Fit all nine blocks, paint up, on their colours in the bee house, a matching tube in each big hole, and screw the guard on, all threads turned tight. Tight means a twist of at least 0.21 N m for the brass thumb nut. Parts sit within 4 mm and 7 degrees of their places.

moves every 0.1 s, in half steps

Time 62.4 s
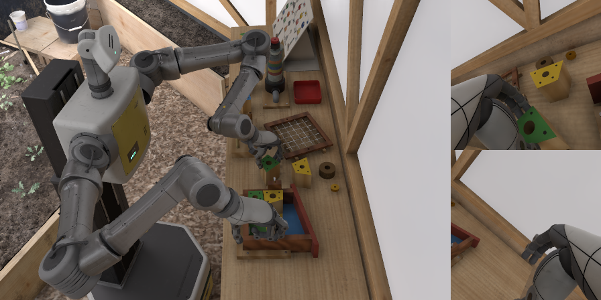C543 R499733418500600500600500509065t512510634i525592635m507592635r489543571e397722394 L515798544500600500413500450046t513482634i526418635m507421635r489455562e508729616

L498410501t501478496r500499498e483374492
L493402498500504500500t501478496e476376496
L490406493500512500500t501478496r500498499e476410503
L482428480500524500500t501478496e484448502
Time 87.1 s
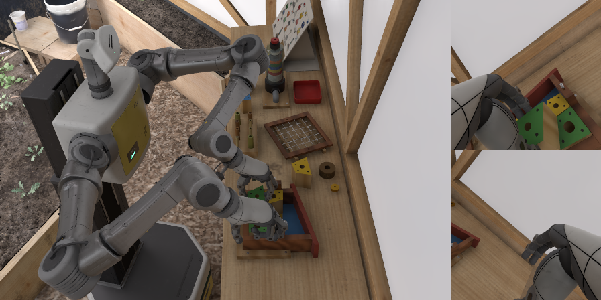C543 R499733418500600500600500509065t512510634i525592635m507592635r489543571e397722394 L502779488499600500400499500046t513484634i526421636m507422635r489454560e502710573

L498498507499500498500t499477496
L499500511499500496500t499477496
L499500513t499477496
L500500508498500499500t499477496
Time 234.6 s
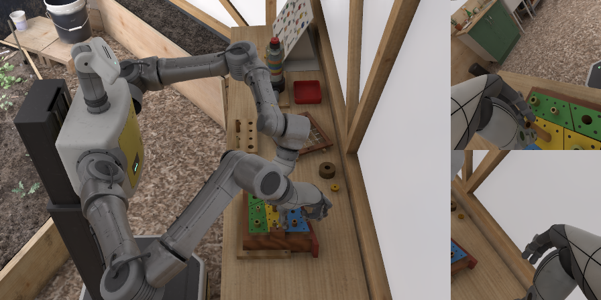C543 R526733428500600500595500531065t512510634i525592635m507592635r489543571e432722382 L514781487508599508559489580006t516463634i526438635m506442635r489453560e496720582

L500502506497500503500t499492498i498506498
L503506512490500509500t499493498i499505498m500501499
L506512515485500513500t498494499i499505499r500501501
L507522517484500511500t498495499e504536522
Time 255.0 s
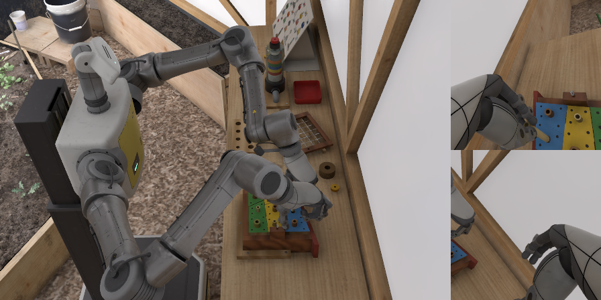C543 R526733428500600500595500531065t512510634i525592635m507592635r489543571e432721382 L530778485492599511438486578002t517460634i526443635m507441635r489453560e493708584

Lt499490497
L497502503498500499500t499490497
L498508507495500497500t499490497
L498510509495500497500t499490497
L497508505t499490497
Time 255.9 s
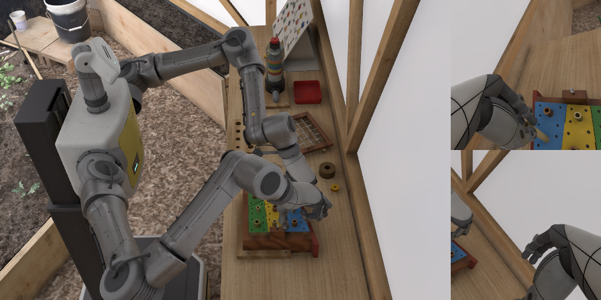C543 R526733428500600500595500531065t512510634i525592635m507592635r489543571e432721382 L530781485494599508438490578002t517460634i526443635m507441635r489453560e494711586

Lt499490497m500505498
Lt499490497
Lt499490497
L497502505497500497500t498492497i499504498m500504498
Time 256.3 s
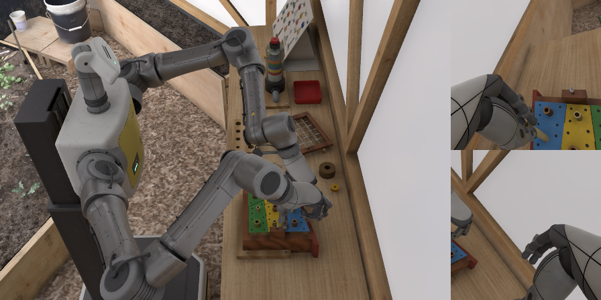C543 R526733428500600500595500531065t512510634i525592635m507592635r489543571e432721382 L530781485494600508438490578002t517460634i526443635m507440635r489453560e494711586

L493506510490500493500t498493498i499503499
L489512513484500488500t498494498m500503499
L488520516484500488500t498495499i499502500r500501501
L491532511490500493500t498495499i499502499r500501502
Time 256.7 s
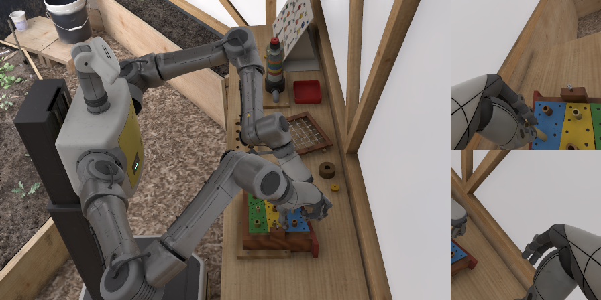C543 R526733428500600500595500531065t512510634i525592635m507592635r489543571e432721382 L529784487501600499438501578003t517460634i526443636m507440635r489453561e495715594

L493540506t498496499
L496542501t498496499m500503499r500501502e505532496
L498538501t498496499r500501502e504526493
L498526501t498496499e503520495
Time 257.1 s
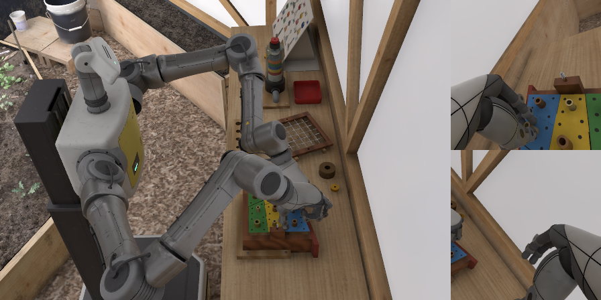C543 R526733428500600500595500531065t512510634i525592635m507592635r489543571e432722382 L529792487502600497438503578003t517461635i526443635m507440636r489455563e496722595

L497512503t498496499
L497500503499500498500t498496499i500502500r500500501
Lt498496499
L499498502t498496499
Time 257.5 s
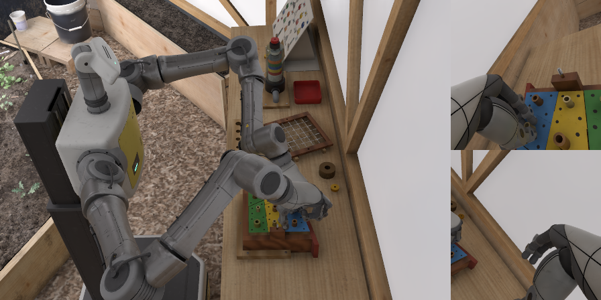C543 R526733428500600500595500531065t512510634i525592635m507592635r489543571e432722382 L529794487502600497438504578003t517461635i526443636m507440636r489455564e496723595

Lt498496498i499501499
Lt498495498
Lt499497499m500502499
Lt499499500i500501500m500501500
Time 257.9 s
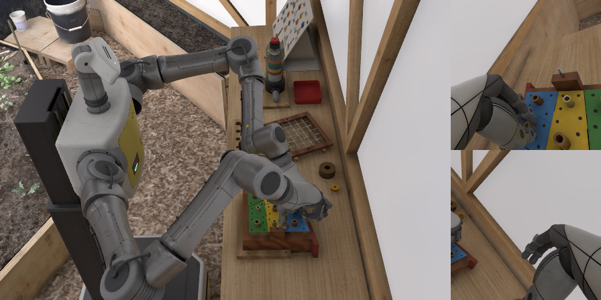C543 R526733428500600500595500531065t512510634i525592635m507592635r489543571e432722382 L529794487502600497438504578003t517461634i526443635m507440636r489455565e496724595

L499500502t500501500i501500500m500499500
Lt500501500
L499498502t500501500i500499500m500499500
L497482503t500501500i500498500m500499500
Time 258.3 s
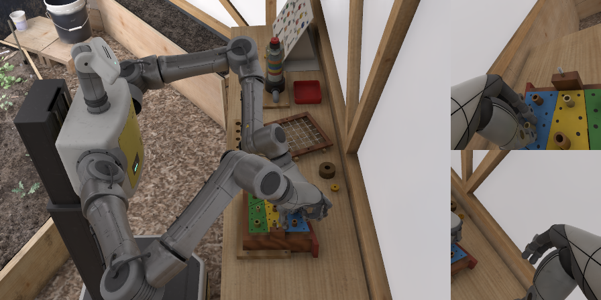C543 R526733428500600500595500531065t512510634i525592635m507592635r489543571e432722382 L529794487502600497438504578006t516463635i527442636m507439636r489455565e496724595

L498466507t500503500i500496500m500496500
L505466524498504501500t499506500i499491500m500493500r500501502
L511480547498506501500t499508500i499489500m500491500r500501504
L522490577498508499500t499509500i499488500m500491500r500501505e488484566
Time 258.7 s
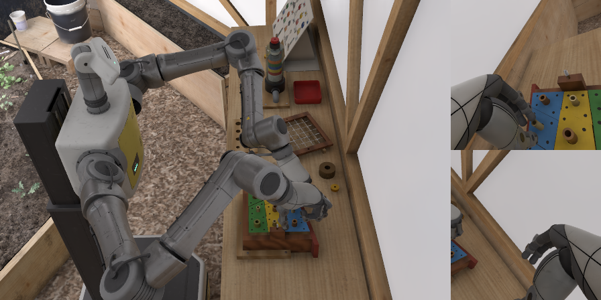C543 R526733428500600501595500531065t512510634i525592635m507592635r489543571e432722382 L530789492502600496440504580019t515468635i526434636m507432636r489456567e495720600

L529496602498512499500m500493500
L534498617496514499500t500503500r500500503
L536502625496514499500
L536506627496514499500e467484582
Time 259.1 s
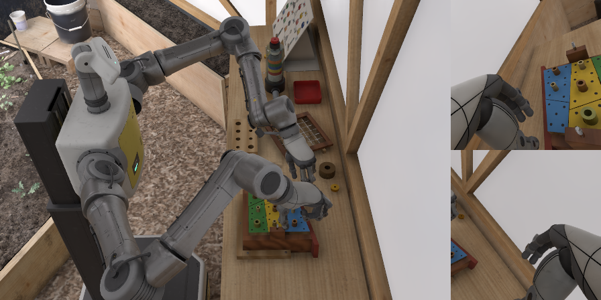C543 R526733428500600500595500531065t512510634i525592635m507592635r489543571e432722382 L537789514503600493447507585032t515474634i526426636m507425636r489456571e490717619

L536512627498514499500e466478570
L536514627497514497500
L536518625497514497500
L536524625498514499500
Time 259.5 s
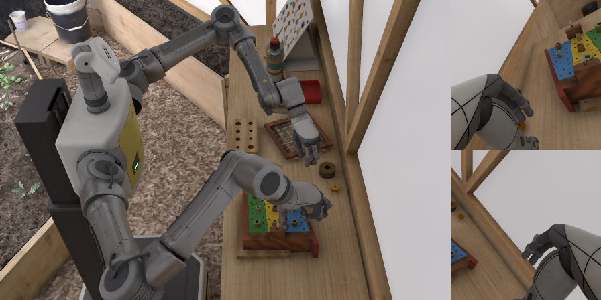C543 R526733428500600501595500531065t512510634i525592635m507592635r489543571e432722382 L545792540504599490456511589032t515474634i526426636m507425636r489456571e482715635

L535528623498516499500
L532530613498514499500
L529528602498512499500
L520522577499510498500e489542520
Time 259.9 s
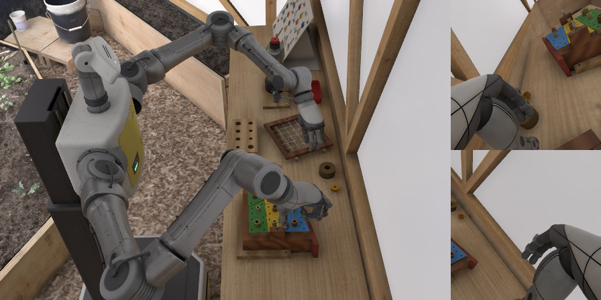C543 R526733428500600500595500531065t512510634i525592635m507592635r489543571e432722382 L552798564504599487465514593032t515474634i526426636m507425636r489456571e476728646

L513514552499508498500e496524507
L505506526e504516499
hold
hold
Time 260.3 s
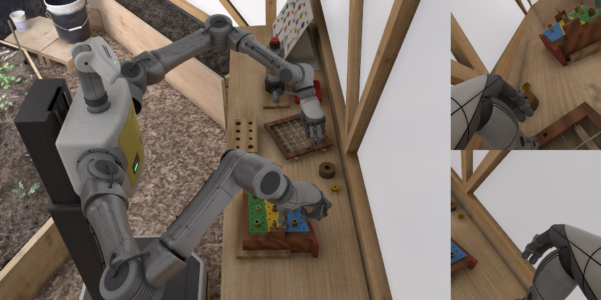C543 R526733428500600500595500531065t512510634i525592635m507592635r489543571e432722382 L554800571504599486469515594032t515474634i526426636m507425636r489456571e475731648

hold
L502516501
L505534503500498500500
L504542501
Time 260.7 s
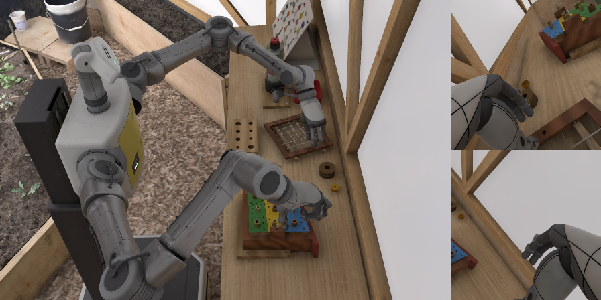C543 R526733428500600500595500531065t512510634i525592635m507592635r489543571e432722382 L555803571504599487468514594032t515474634i526426636m507425636r489456571e476733647

L502538501
L499532502
L496524501
L496512501
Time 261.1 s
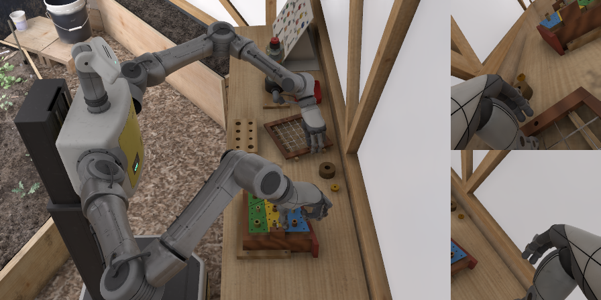C543 R526733428500600500595500531065t512510634i525592635m507592635r489543571e432722382 L556811571504599487468514594032t515474634i526426636m507425636r489456571e477738646

L498504501
hold
hold
Lt501496500i500502500m500503500
Lt501493500i500506500m500506500
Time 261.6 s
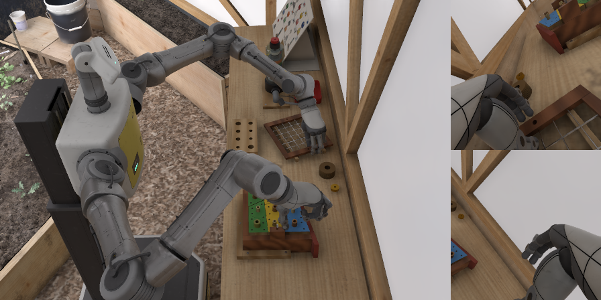C543 R526733428500600500595500531065t512510634i525592635m507592635r489543571e432722382 L556812571504599487468514594031t515473634i526426636m507426636r489456571e477738646

Lm500506500
Lt501495500i500506500m500507500
Lt500501500i500506500m500507500
Lt500499499i500502499m499502499
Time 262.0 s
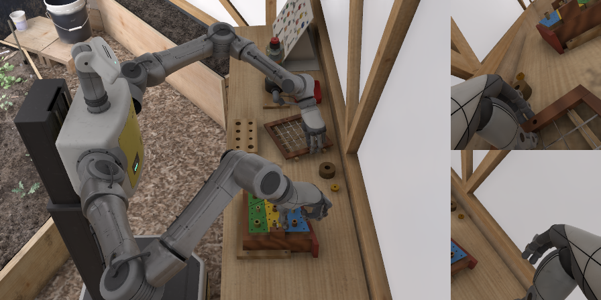C543 R526733428500600500595500531065t512510634i525592635m507592635r489543571e432722382 L556812571504599487468514594020t515468635i526432636m507432636r489456571e477738646

Lt501487496i499504498m499505497r500500499
Lt503475492i498507497m499508495r500500497
L498496501502500499500t503469489i498513496m499513494
Re507504502 L498484501507500502500t503471490r500500497e509480489
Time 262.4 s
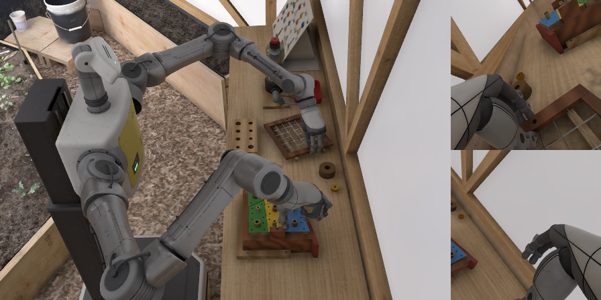C543 R526733428500600500595500531065t512510634i525592635m507592635r489543571e432722382 L556812571504599487468514594017t516466634i525433635m507433635r489456569e477738646

L498470499511500503500t503473490r500500497e512468484
L499462496514500504500t503473489i498514495r500500497e515464479
L498462494512500505500t503472489i498513495r500500497
L494466485507502502500t503472489r500499497
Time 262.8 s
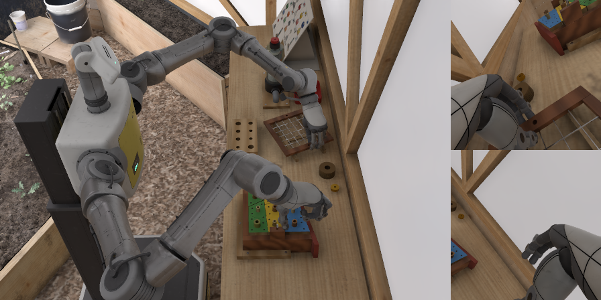C543 R526733428500600500595500531065t512510634i525592635m507592635r489543571e432722382 L556806571501600495467505594016t516466634i526434635m506434635r489456565e479731643

L485468469504504501500t503472489r500499497
L475464443502506499500t502471489m500512495r500499497
L469454420500508500500t502471489e518470468
L464446402500510500500t502471489r500499498e521464459
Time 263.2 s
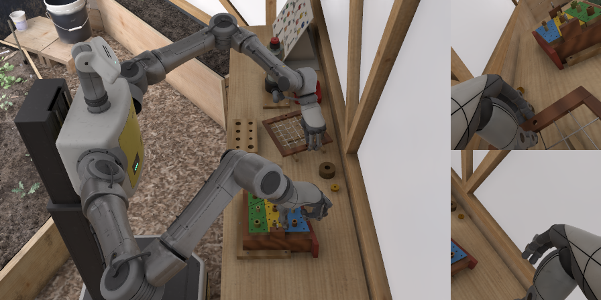C543 R526733429500600500595500531065t512510634i525592635m507592635r489543571e432722382 L552798560501600496471504596016t516467634i526434635m507434635r489455562e480725640

L461442395500510500500t502471488e527464449
L459444393501510502500t502471488r499499499e526466445
L458444391501512502500t502471488e526468438
L458446389500512500500t502471488e525470435
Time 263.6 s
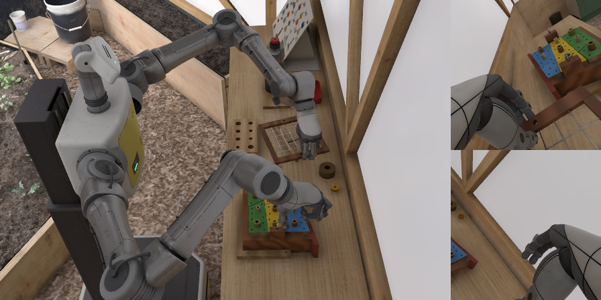C543 R526733428500600500595500531065t512510634i525592635m507592635r489543571e432722382 L544787537500600497479503598016t516467634i526434635m507434635r489454560e485717629

L458448389500512500500t502471489e524474431
L456450390500512500500t502471489e523476427
L456452390500512500500t502471489m499511495e521478421
L457456387500512500500t502471488e519480415
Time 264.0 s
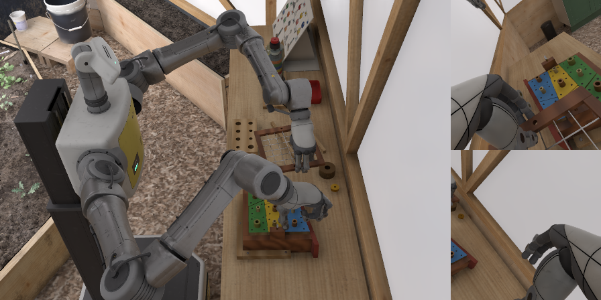C543 R526733428500600500595500531065t512510634i525592635m507592635r489543571e432722382 L535777514500600497487503599016t516467634i526434635m507434635r488454560e490711614

L457460385500512500500t502471488e518486410
L457462385498512501500t502471489m500511496e515488406
L455464386498512501500t502471489e510490404
L455468388500510500500t502471489
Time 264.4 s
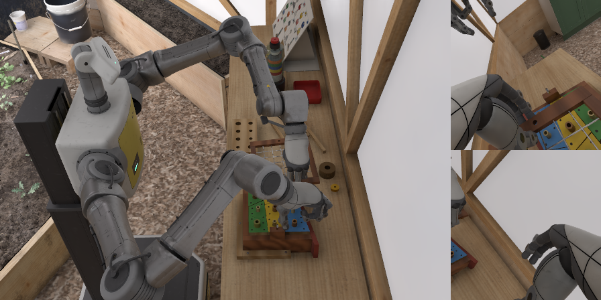C543 R526733428500600500595500531065t512510634i525592635m507592635r489543571e432722382 L527770489499600497496503600016t516467634i526434635m507434635r488454560e493707595

L457472392499510498500t502471488
L463490407499510498500t502471488
L471512429500508500500t502471488e500518427
L481538456498504501500t502471488e502524449
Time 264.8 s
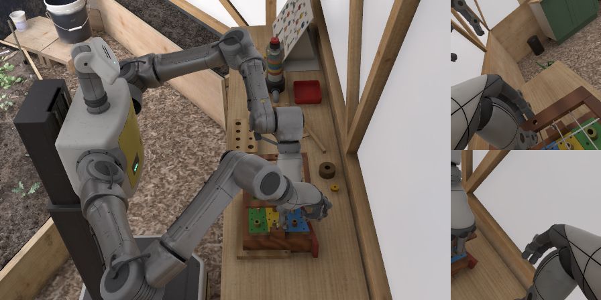C543 R526733428500600500595500531065t512510634i525592635m507592635r489543571e432722382 L520768469499600498503502600016t516466634i526434635m507434635r488454560e493708578

L489554476498502499500t502471489
L493554491t502471489
L496542499t502471489
L497520503500500500500t502471488
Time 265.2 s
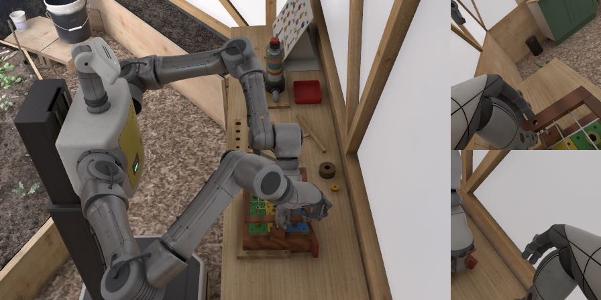C543 R526733428500600500595500531065t512510634i525592635m507592635r489543571e432722382 L519778465499600497504503600016t516466634i526434635m507434635r488454560e494713574

Lt502471488
L497498503t502471488
Lt502471488
L499500502t502471488
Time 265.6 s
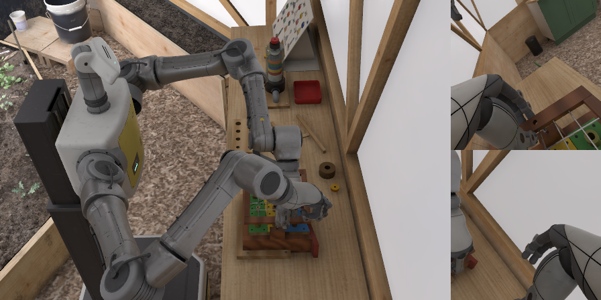C543 R526733428500600500595500531065t512510634i525592635m507592635r489543571e432722382 L518780465499600497504503600016t516466634i526434635m507434635r488454560e494714574

L499508502502498501500t502471488
L498516501503498503500t502471488
L498516501503498503500t502471488
L499512502t502471488
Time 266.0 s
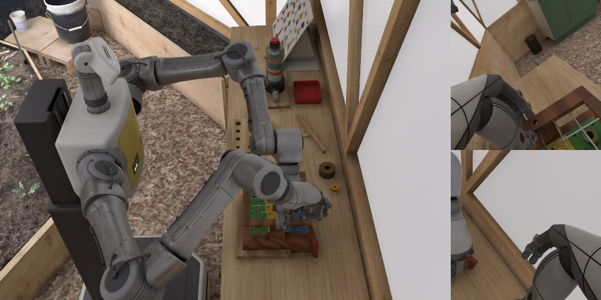C543 R526733428500600500595500531065t512510634i525592635m507592635r489543571e432722382 L519783465497600498503502600016t516466634i526434635m507434635r488454560e494716573

L497508503t502471488
L497508503t502471488
L497510503t502471488
L499512502t502471488
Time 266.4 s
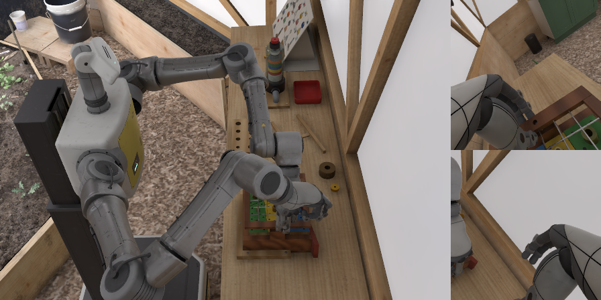C543 R526733428500600500595500531065t512510634i525592635m507592635r489543571e432722382 L518785465497600498502502600016t516466634i526434635m507434635r488454560e494717573

Lt502471489e500506492
Lt502471489
Lt502471488
Lt502471488
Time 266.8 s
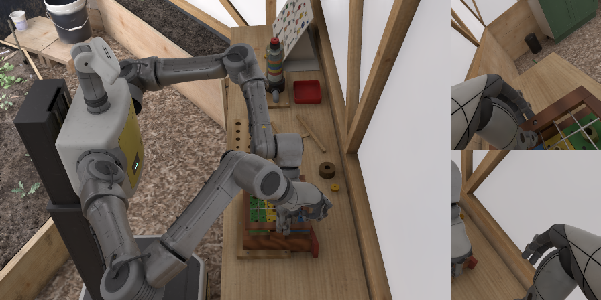C543 R526733428500600500595500531065t512510634i525592635m507592635r489543571e432722382 L519786465497600498502502600016t516466634i526434635m507434635r488454560e494717573

L497500503t502471488
L497508503t502471488
L497516503t502471488
L496512501t501471488
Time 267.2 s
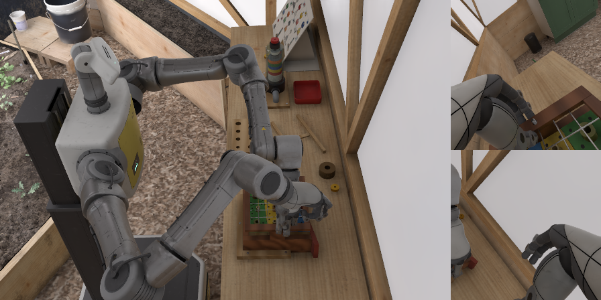C543 R526733428500600500595500531065t512510634i525592635m507592635r489543571e432722382 L519789465497600498502502600016t516466634i526434635m507434635r488454560e495718573

Lt501471489
Lt501471488m499511496
Lt501471488
Lt501478492i498509497m499508497
Lt500492498i499503499m500503499
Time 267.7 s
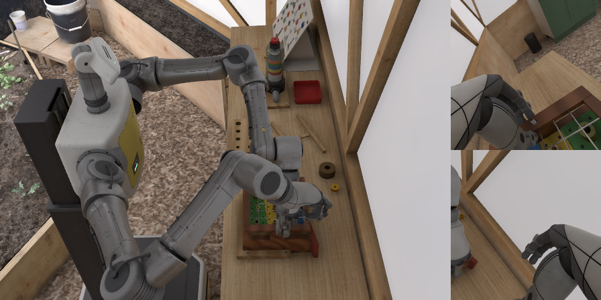C543 R526733428500600500595500531065t512510634i525592635m507592635r489543571e432722382 L518789465497600498502502600016t516467634i526434635m507434635r488454560e495718572

Lt500501500i500499500m501500500
Lm500499500
Li500499500m500499500
Lt500500499i500499500m500499500
L499498502t500502500i500497500m500497500
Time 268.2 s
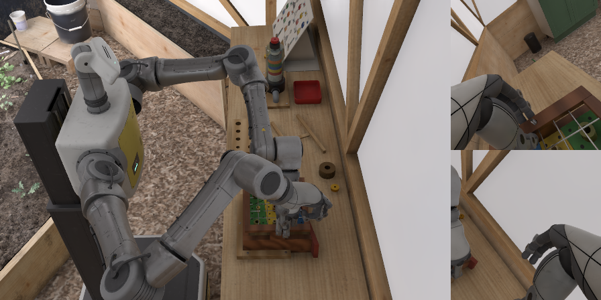C543 R526733428500600500595500531065t512510634i525592635m507592635r489543571e432722382 L518789465497600498502502600021t515469634i526432635m508432635r488454560e495718572

Lt499503500i500496500m500496500
Li500497500
Lt500501500i500499500r500502505
Lm499500500r500501506
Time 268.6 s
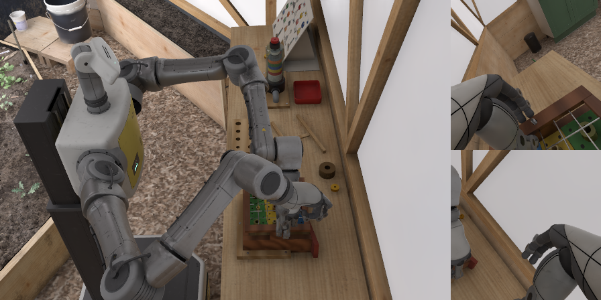C543 R526733428500600500595500531065t512510634i525592635m507592635r489543571e432722382 L519789465497600499502502600027t515472634i526429635m508428635r489455563e495719572

Lt500499500r501501506
L497496503r501501506
L497484503i500499500
L499470502r500501504
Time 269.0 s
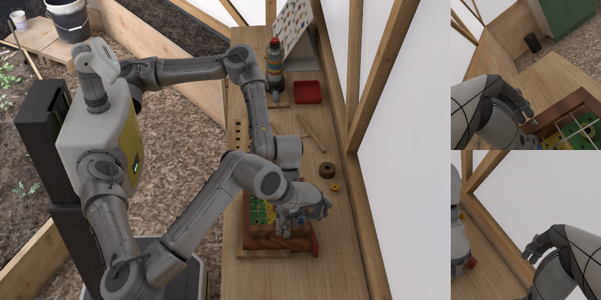C543 R526733428500600500595500531065t512510634i525592635m507592635r489543571e432722382 L518787465497600498503502600026t515471634i526428635m507428635r489456570e494718572

L499460502
L497462503e496482495
L497474503
hold
